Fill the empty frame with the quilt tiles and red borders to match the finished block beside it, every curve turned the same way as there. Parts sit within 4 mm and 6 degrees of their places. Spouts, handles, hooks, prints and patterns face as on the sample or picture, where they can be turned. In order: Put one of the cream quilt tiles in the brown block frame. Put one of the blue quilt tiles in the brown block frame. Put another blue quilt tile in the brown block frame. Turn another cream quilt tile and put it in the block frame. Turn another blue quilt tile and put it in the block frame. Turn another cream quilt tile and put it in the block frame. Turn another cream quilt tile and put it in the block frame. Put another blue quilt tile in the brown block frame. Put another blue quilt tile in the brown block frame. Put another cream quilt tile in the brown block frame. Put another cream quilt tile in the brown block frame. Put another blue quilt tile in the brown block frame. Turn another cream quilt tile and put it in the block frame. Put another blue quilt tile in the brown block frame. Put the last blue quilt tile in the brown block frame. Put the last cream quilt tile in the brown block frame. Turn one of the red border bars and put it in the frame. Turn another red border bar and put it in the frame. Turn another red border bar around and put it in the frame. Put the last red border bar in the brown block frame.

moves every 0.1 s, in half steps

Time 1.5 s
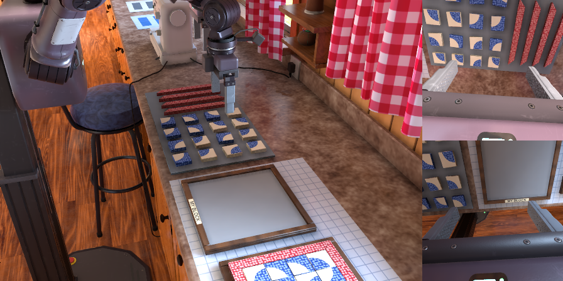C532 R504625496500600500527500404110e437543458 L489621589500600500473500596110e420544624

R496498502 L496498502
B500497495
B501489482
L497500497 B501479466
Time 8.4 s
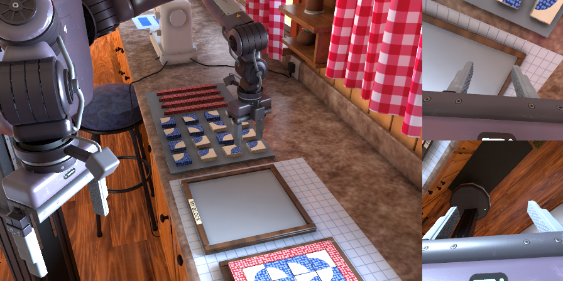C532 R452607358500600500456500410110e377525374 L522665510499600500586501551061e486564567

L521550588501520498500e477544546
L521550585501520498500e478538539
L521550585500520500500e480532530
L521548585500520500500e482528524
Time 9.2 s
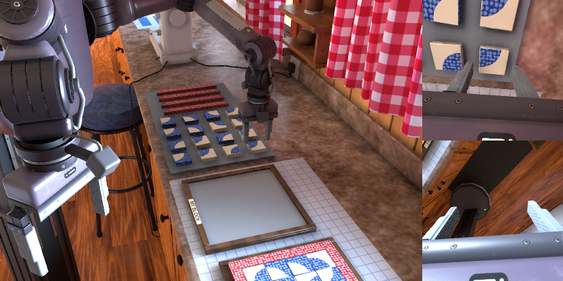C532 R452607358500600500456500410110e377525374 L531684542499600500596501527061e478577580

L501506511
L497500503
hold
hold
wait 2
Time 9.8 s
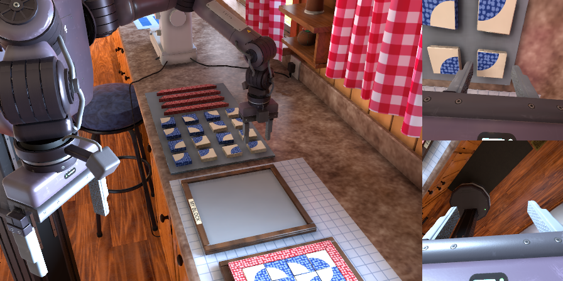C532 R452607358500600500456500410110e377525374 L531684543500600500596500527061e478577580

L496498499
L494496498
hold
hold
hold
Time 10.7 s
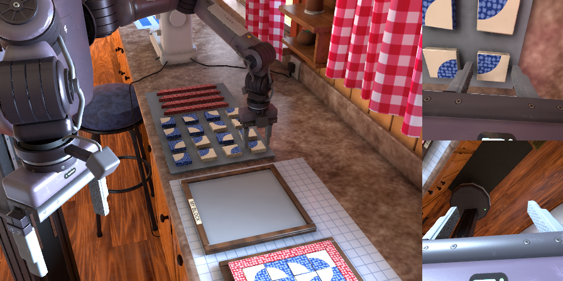C532 R452607358500600500456500410110e377525374 L531689542500600500597500526061e479579578

L497510500e505512494
hold
hold
hold
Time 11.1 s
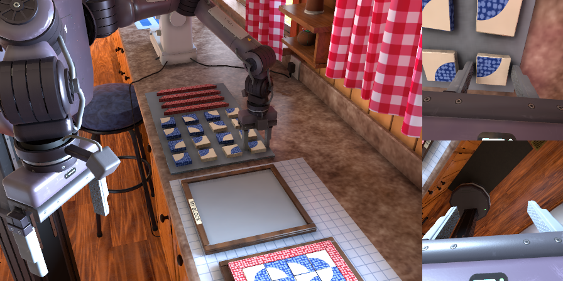C532 R452607358500600500456500410110e377525374 L531690543500600500597500526061e479580578

L498498499501500498483
hold
hold
hold
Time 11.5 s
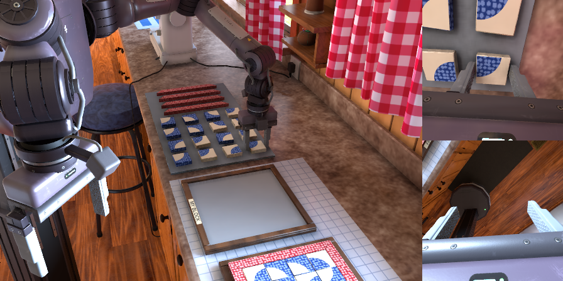C532 R452607358500600500456500410110e377525374 L531690543500600501597500526049e479580578

hold
hold
L496496499500500500494
L496486499
L498474496
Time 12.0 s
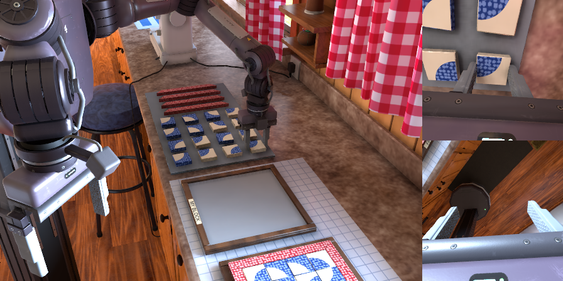C532 R452607358500600500456500410110e377525374 L531689542500600500597500526049e479580579

L500462482
L501454464
L504458439
L507470420
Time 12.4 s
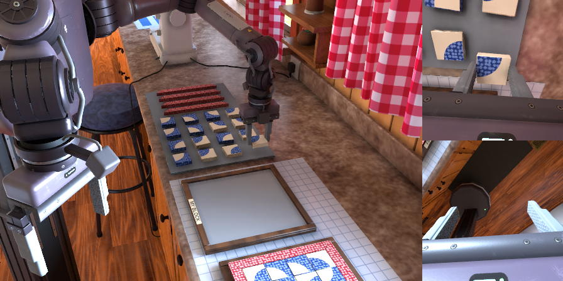C532 R452607358500600500456500410110e377525374 L532681535500600500597500526049e480578577

L509484408
L509492401
L509496401e547494427
L508498403
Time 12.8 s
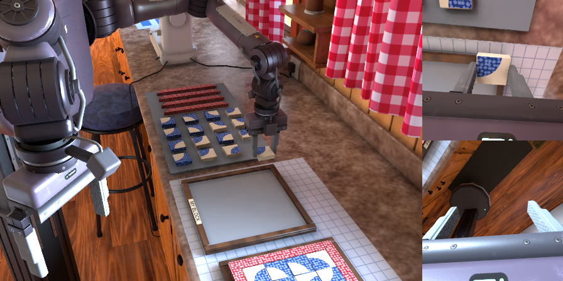C532 R452607358500600500456500410110e378525374 L534679513500600501597500526049e490577564

L508498403498500499500
L508498403
L509498401
L509498401
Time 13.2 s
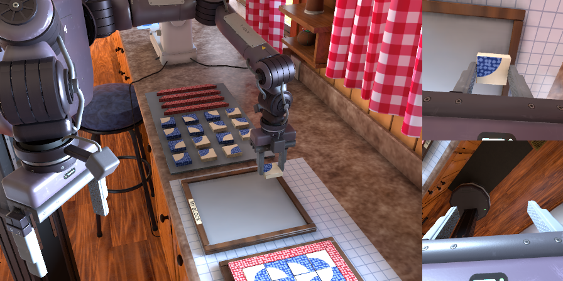C532 R452607358500600500456500410110e377525374 L536679491500600500597500526049e496579546

L510504404
L510510404
L506516414e502514400
L506518427
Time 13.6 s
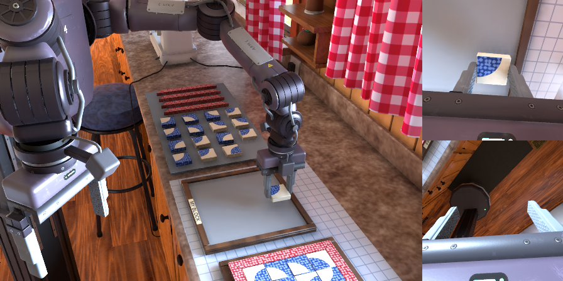C532 R452607358500600500456500410110e377524374 L539681470500600500597500526049e499581526

L504516451
L500512472
L500506490
hold
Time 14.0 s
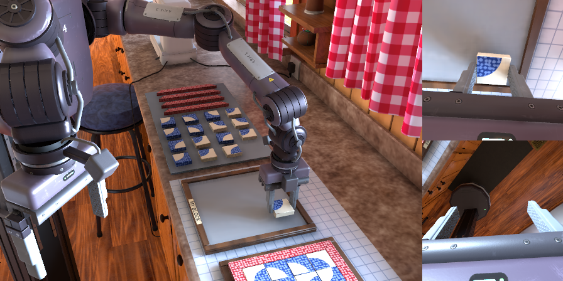C532 R452607358500600500456500410110e377524373 L540684462500600500597500526049e498584516

hold
hold
hold
hold
hold
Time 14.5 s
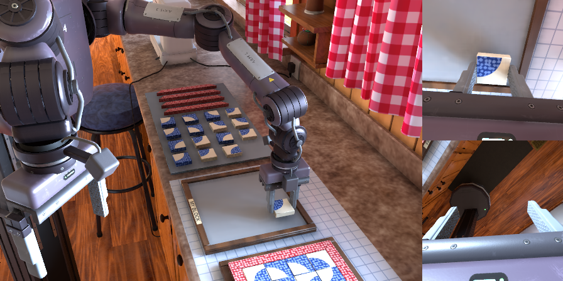C532 R452607358500600500456500410110e377524373 L540684462500600500597500526049e498584516

L498498506
hold
hold
hold
hold
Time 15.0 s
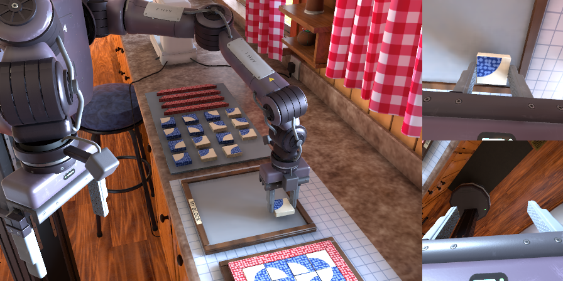C532 R452607358500600500456500410110e377524373 L540684463500600500597500526049e498584517

L499510502
L499522502
L499522502
L497514500
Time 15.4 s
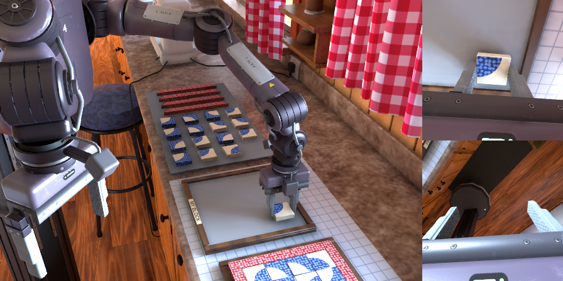C532 R452607358500600500456500410110e377524373 L540688462500600500597500526049e497586515

L497508503
L496504505
L496502505
L497500503
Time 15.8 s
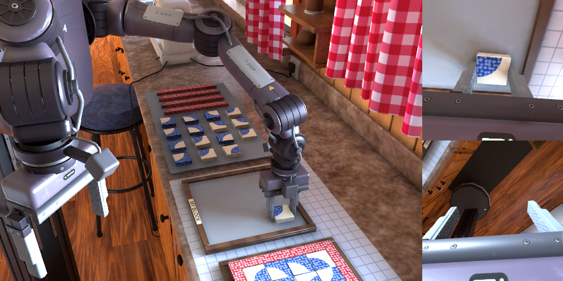C532 R452607358500600500456500410110e377524373 L540689462500600500597500526049e497587515

hold
hold
L497500503500500500511
hold
hold
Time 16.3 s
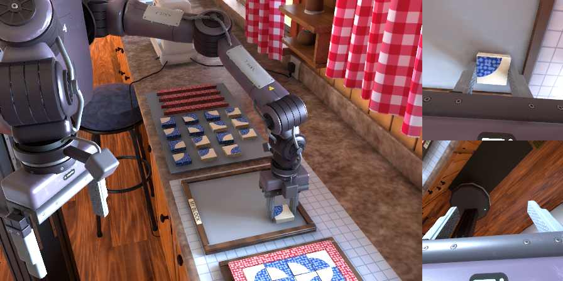C532 R452607358500600500456500410110e377524373 L540689462500600500597500526049e497587514

hold
hold
hold
L497492503
L496482505
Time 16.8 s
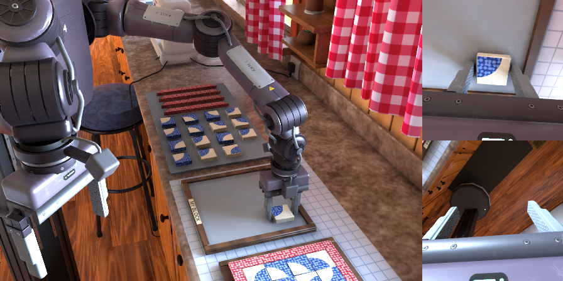C532 R452607358500600500456500410110e377524373 L540689462500600500597500526060e497587515

L490472509
L478462521
L462460536
L447468555
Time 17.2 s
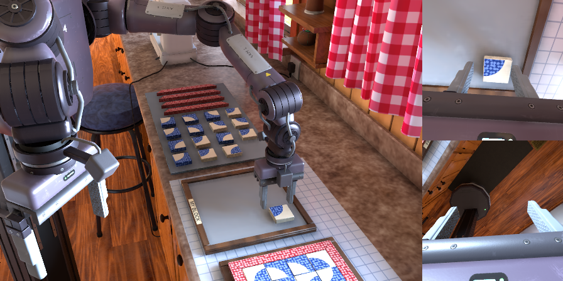C532 R452607358500600500456500410110e377524373 L536682466500600500597499526060e499582524

L434480564e499480582
L427490569
L426498571
L427500569
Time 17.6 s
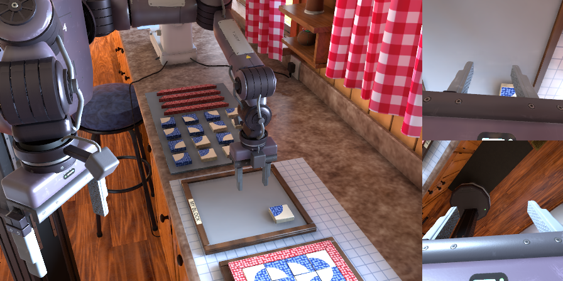C532 R452607358500600500456500410110e377524373 L521679481501600500597499526060e497579545

L425500568
L424500570
L424500572
L426500571e465496570
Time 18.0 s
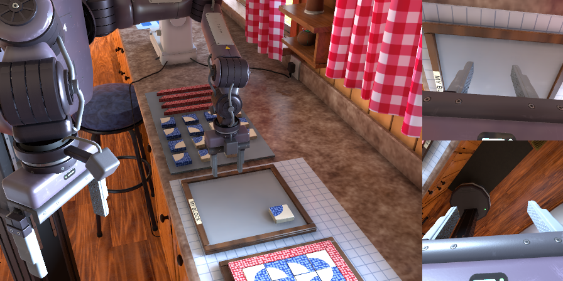C532 R452607358500600500456500410110e377524373 L504679496500600500597500526060e490580563

L426500571e461494566
L426498571
L425500568
L424508570
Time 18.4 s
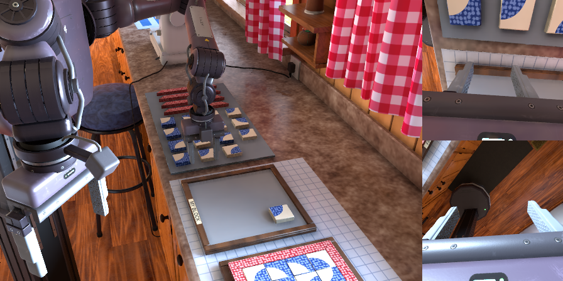C532 R452607358500600500456500410110e377525374 L488680512500600500597500526060e479580579

L431512565
L436518558
L450518547
L467514530
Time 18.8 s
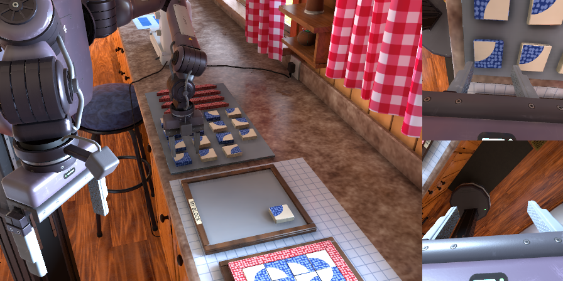C532 R452607358500600500456500410110e378525374 L475683525500600500597500526060e465581590

L483508514
L493502505
hold
hold
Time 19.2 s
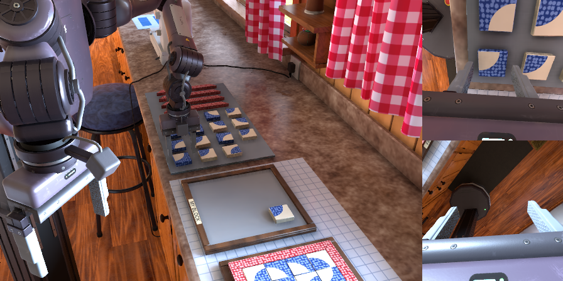C532 R452607358500600500456500410110e378525374 L473684526500600500597500526060e463581592

hold
hold
L497500500
L498500499
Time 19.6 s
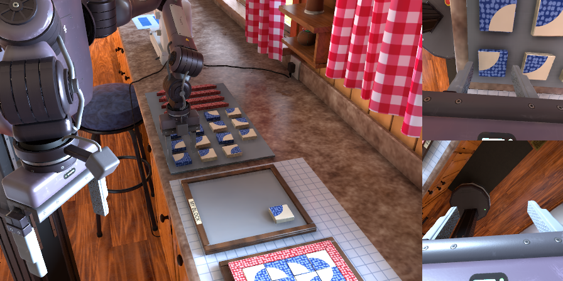C532 R452607358500600500456500410110e378525374 L473684527500600500597500526060e463581592

L498500499
hold
hold
L497514503500494500500
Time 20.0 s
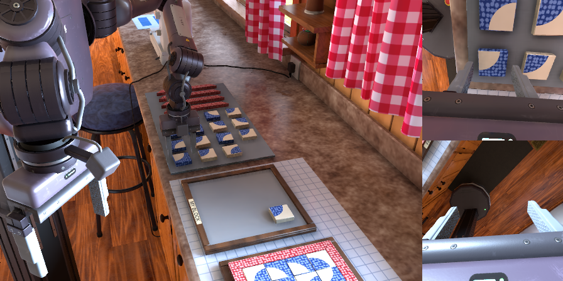C532 R452607358500600500456500410110e378525374 L473684526500600500597500526060e463581592

L497526503500490500500
L497526500
L497520500500498500500
L499512502
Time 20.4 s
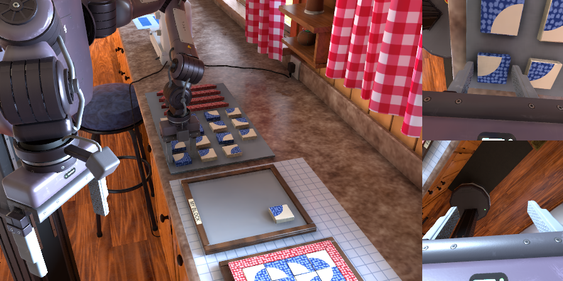C532 R452607358500600500456500410110e378525374 L473690527500600500595500531060e465582590

hold
hold
hold
L497498500498500499484
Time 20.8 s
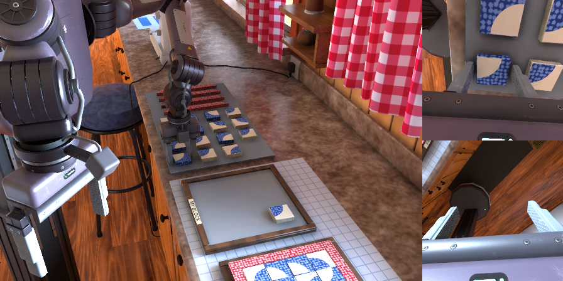C532 R452607358500600500456500410110e378525374 L473690527500600500595500531060e465582590

hold
hold
hold
hold
hold
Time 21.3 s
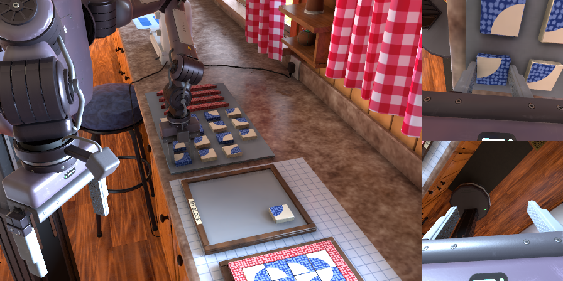C532 R452607358500600500456500410110e378525374 L473690527500600500595500531049e465582591

L500492500500500500494
L500482500
L505470494
L518458484
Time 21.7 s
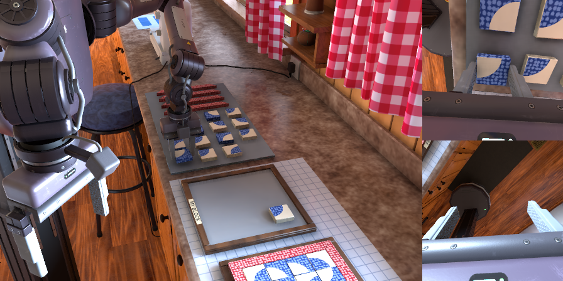C532 R452607358500600500456500410110e378525374 L474686526500600500595500531049e464581591

L536456470
L554464454
L567478444502502501500e574492442
L575490438e576488433
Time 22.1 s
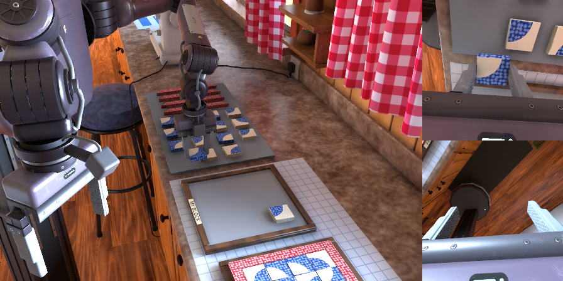C532 R452607358500600500456500410110e378525374 L487679515500600500595500530049e474580583

L578496437e567492428
L575498438498502499500e557492428
L575498438
L575496438500502497500
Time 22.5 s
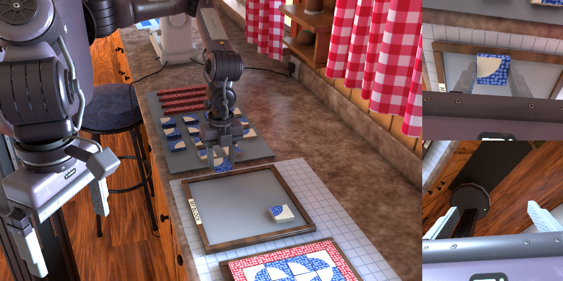C532 R452607358500600500456500410110e377525374 L505679501500600500596500529049e487579568

L575498438
L575498438500502500500
L576502436
L577508439498502499500e528502414
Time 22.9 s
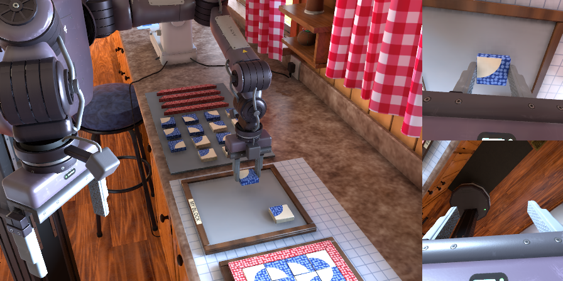C532 R452607358500600500456500410110e377525374 L522680486499600500596501528049e495579551

L571512442
L563516449500502497500
L548520462
L532516477
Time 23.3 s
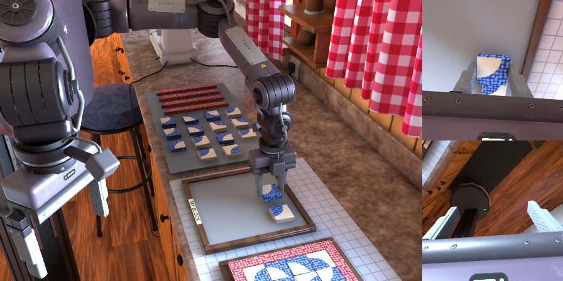C532 R452607358500600500456500410110e377525374 L535684476500600500596500526049e498582534

L516510490
hold
L499500502
hold
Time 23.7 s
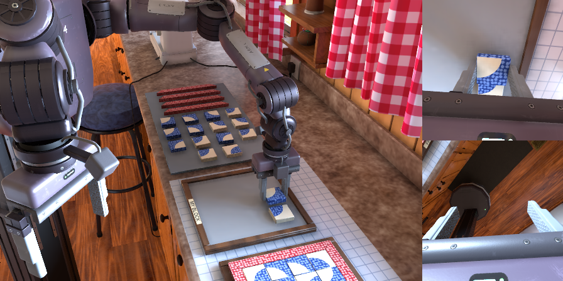C532 R452607358500600500456500410110e377525374 L536685475501600500596499527049e499583531

hold
L499510502
L499520502
L499520502
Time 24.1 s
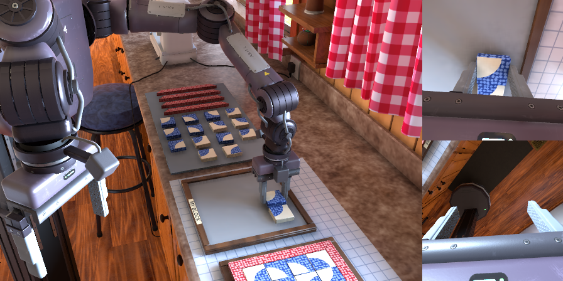C532 R452607358500600500456500410110e377525374 L536688475500600500596500527049e498584530

L499514502
L497508500
L497504500
hold
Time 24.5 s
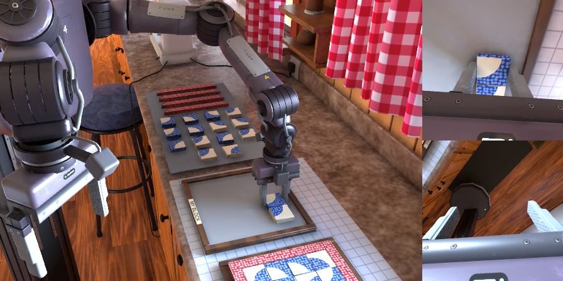C532 R452607358500600500456500410110e377525374 L537689475501600500596499527049e498586529

L497502500
hold
hold
L497502500500500500511
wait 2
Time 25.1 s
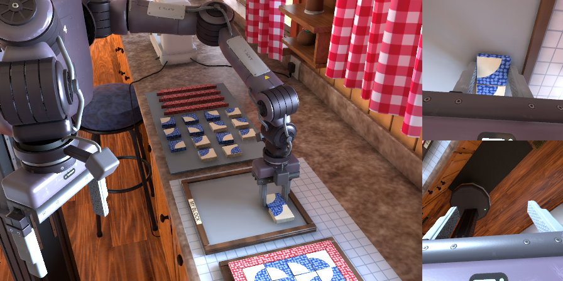C532 R452607358500600500456500410110e377525374 L536689474500600500596500526055e498586529

L499500502
L499492504
L496482505
L491470511
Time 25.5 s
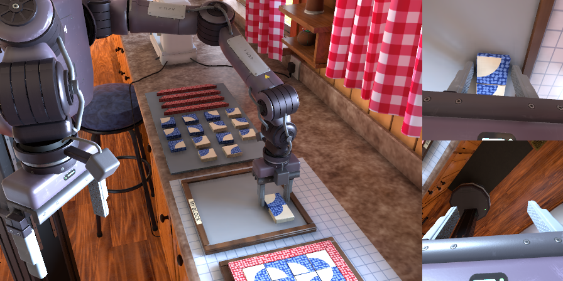C532 R452607358500600500456500410110e377525374 L537688474500600500596500527060e498585530

L481460523
L467460540
L451468558e493478567
L443480572e483478580
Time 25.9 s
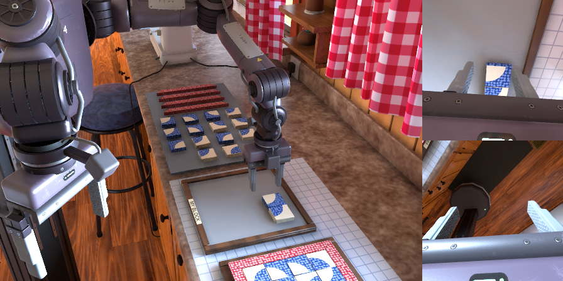C532 R452607358500600500456500410110e377525374 L530680482501600500596499527060e497580542

L435492578
L432498582
L434500580
L435500578
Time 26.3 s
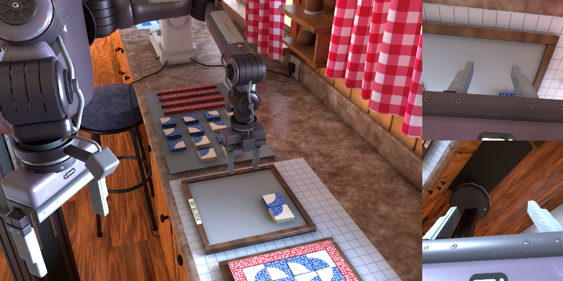C532 R452607358500600500456500410110e377525374 L516679500501600500596499527060e490579562

L433500577
L432498579
L432498582
L434500580
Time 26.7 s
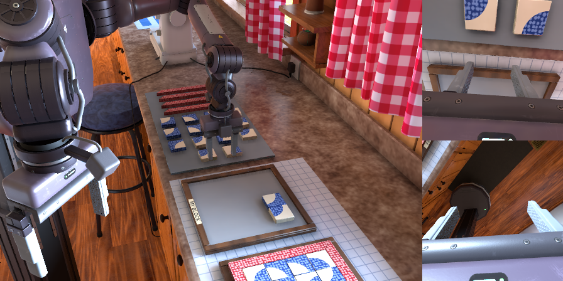C532 R452607358500600500456500410110e377525374 L501679517501600500596499527060e477579581

L432500579
L432500579
L435500578
L435500578500502500500e388506550
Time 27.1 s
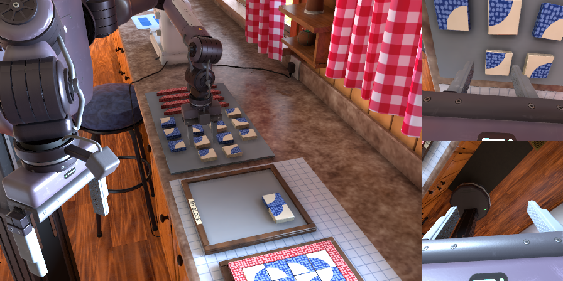C532 R452607358500600500456500410110e378525374 L487680535501600500596500527060e456580595

L433500577e379508542
L433502577e376500530
L432506579e375490519
L436512574e386486506
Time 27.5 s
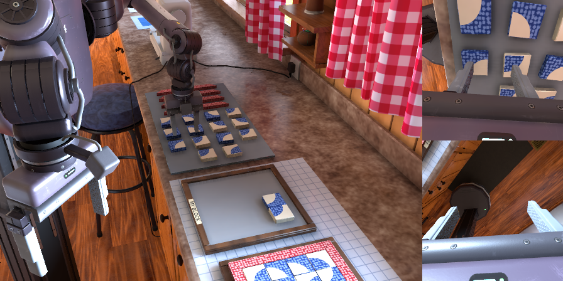C532 R452607358500600500456500410110e378525374 L473680552501600500597500526060e428580603

L442516566e405484499
L457516552502500501500e433490493
L472512534
L484508516
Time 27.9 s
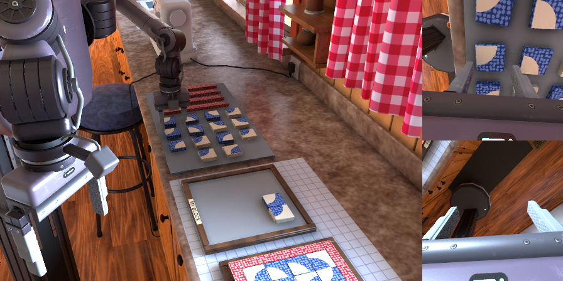C532 R452606358500600500456500410110e378525374 L463684564500600500597500526060e411577602

L492506506
L497500503
hold
hold
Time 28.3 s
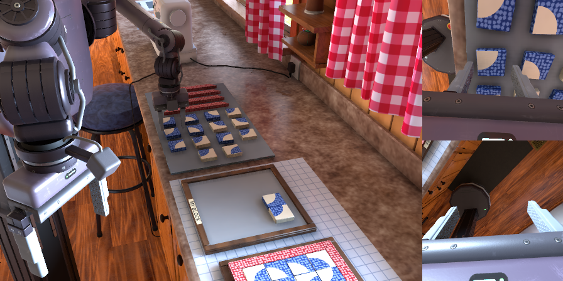C532 R452607358500600500456500410110e378525374 L463684565500600500597500526060e410577602

L494512501500492500500
L493526502500484500500
L496526502500488500500
L499520502
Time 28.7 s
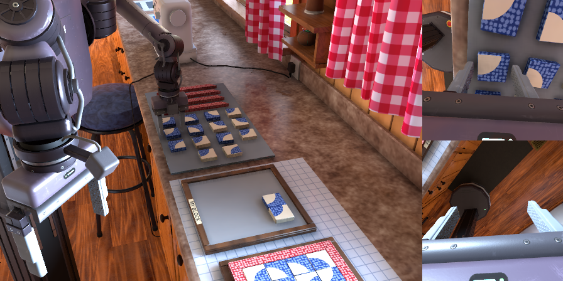C532 R452607358500600500456500410110e378525374 L462689565500600500594500533060e412578602

L500510500
hold
hold
hold
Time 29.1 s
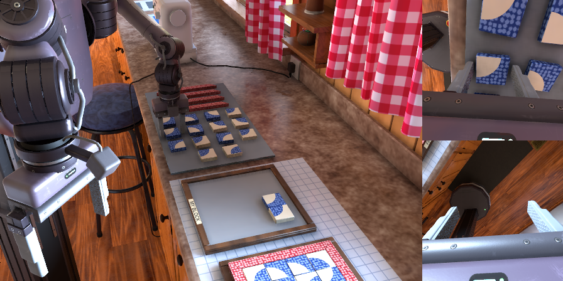C532 R452607358500600500456500410110e378525374 L462690565500600500594500533060e413578602

hold
L497500500500500500484
hold
hold
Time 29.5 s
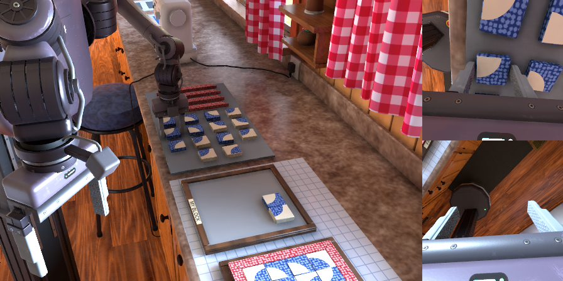C532 R452607358500600500456500410110e378525374 L462690565500600500594500533050e413578602

hold
hold
hold
L498492499498500499494
L498482499
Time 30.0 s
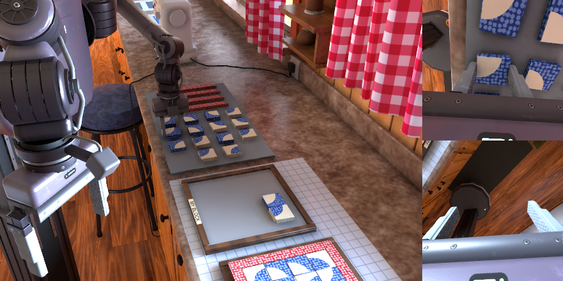C532 R452607358500600500456500410110e378525374 L462689565500600500594500533049e413578602

L504468493e494498501
L515458479e510504500
L531458463e542508506
L549464447501502498500e579514506
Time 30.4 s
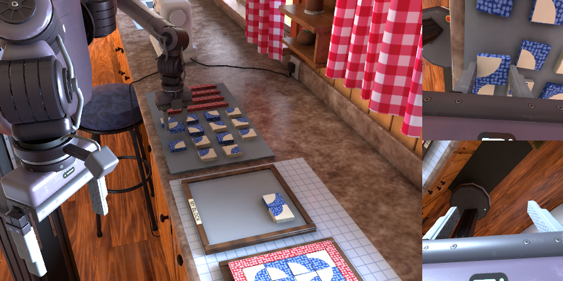C532 R452607358500600500456500410110e378525374 L467681559500600500594500533049e415578602

Re503500500 L559478435e610520503
L566490427502502501500e633516493
L570496425500502500500e640504479
L565500424e632500467
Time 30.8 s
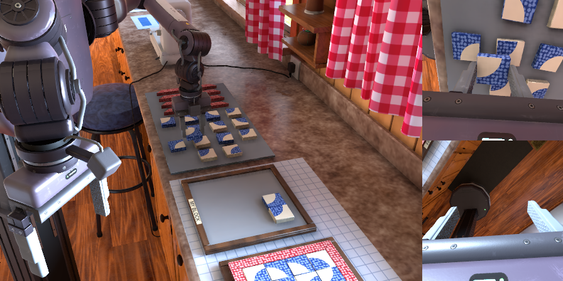C532 R452607358500600500456500410110e378525374 L483679543500600500595500531049e442581601

L564498423498502499500e622496456
L564496423
L565496424500502500500
L565498424500502500500
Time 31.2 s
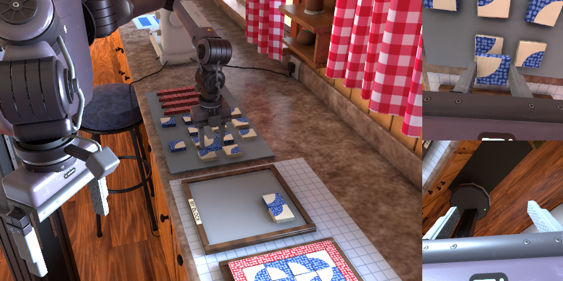C532 R452607358500600500456500410110e378525374 L498679526500600500595500530049e467580589

L565500424498502499500
L567498426498502499500
L567496426500502500500e572492419
L565498424500504500500e566490414
